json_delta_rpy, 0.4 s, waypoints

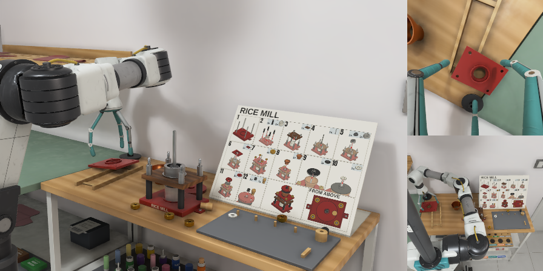R 585 137 67, 2 -9 -100, 9 99 -9, 141, tips 0 -77 200, 67 38 200, -67 38 200. Base. Camera -531 -906 471, 83 50 -22, 52 -85 2

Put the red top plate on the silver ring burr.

{"arm": {"position": {"x": 0.4, "y": 2.0, "z": -44.4}, "rotation": {"roll": 0.8, "pitch": 0.9, "yaw": -0.5}, "thumb": {"thumb_x": 0.0, "thumb_y": -0.2, "thumb_z": 0.0}, "index": {"index_x": 0.3, "index_y": 0.2, "index_z": -0.1}, "middle": {"middle_x": -0.3, "middle_y": 0.1, "middle_z": -0.1}}}
